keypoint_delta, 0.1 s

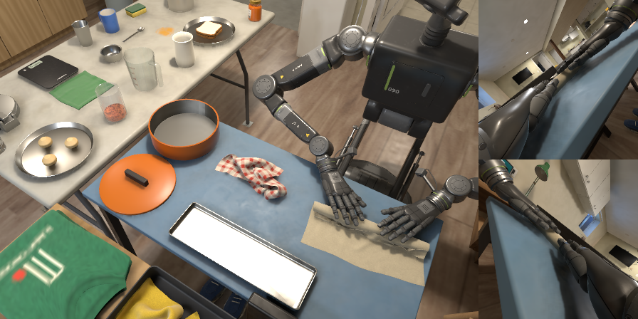R 331 963 602, 12 85 -51, 20 -53 -83, 31, tips 56 104 75, 27 146 93, 4 154 101, -18 145 97, -40 123 85. L 474 963 538, -46 85 -25, 75 53 41, 31, tips 56 -104 74, 27 -146 93, 4 -154 101, -18 -145 97, -40 -123 85. Base. Camera 1691, 0 76 65, 100 0 0

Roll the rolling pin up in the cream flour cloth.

R484501465501499497499504504t500500500i500497504m500500500r500500500l500500500 L484501465498499499505504503t500500500i500503504m500500500r500501501l500500500 B500500500
